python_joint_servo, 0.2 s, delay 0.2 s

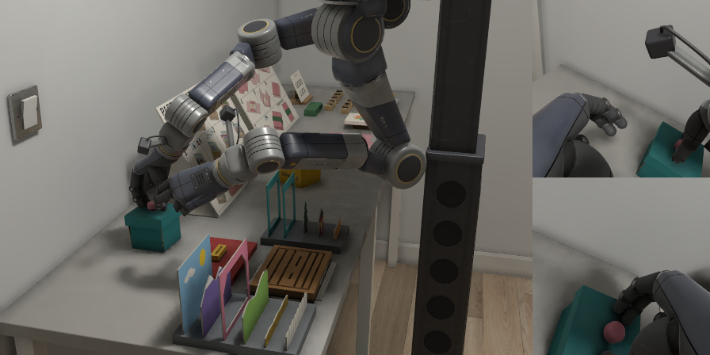R joints -30 73 -102 39 53 -74 100, 508 170 95, -7 -2 -100, 95 -30 -6, 40, tips 15 21 124, 24 79 124, 6 72 125, -10 40 64, -21 39 58. L joints 48 -22 -6 121 42 -62 10, 397 260 159, 48 -59 -65, -74 -67 7, 69, tips 15 -5 124, 24 -89 125, 6 -89 125, -9 -40 65, -22 -39 59. Torso joints 676. Base. Camera -156 1465 683, 28 -90 -35, -95 -30 0
right.servo_j([-0.531, 1.278, -1.778, 0.683, 0.929, -1.298, 1.740])
right.gripper.move(0.040)
right.move_thumb(0.015, 0.021, 0.124)
right.move_index(0.024, 0.079, 0.124)
right.move_middle(0.006, 0.072, 0.125)
right.move_ring(-0.010, 0.040, 0.064)
right.move_little(-0.021, 0.039, 0.058)
left.servo_j([0.836, -0.386, -0.108, 2.107, 0.725, -1.083, 0.182])
left.gripper.move(0.069)
left.move_thumb(0.015, -0.005, 0.124)
left.move_index(0.024, -0.089, 0.125)
left.move_middle(0.006, -0.089, 0.125)
left.move_ring(-0.009, -0.040, 0.065)
left.move_little(-0.022, -0.039, 0.059)
torso.move(0.676)
base.move(0.000, 0.000, 0.000)

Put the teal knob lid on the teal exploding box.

right.servo_j([-0.525, 1.287, -1.774, 0.697, 0.930, -1.310, 1.739])
right.gripper.move(0.019)
right.move_thumb(0.015, 0.029, 0.123)
right.move_index(0.023, 0.070, 0.125)
right.move_middle(0.006, 0.068, 0.124)
right.move_ring(-0.010, 0.041, 0.063)
right.move_little(-0.021, 0.040, 0.057)
left.servo_j([0.837, -0.386, -0.107, 2.108, 0.726, -1.084, 0.182])
left.move_thumb(0.015, -0.004, 0.124)
left.move_index(0.024, -0.088, 0.125)
left.move_little(-0.021, -0.039, 0.059)
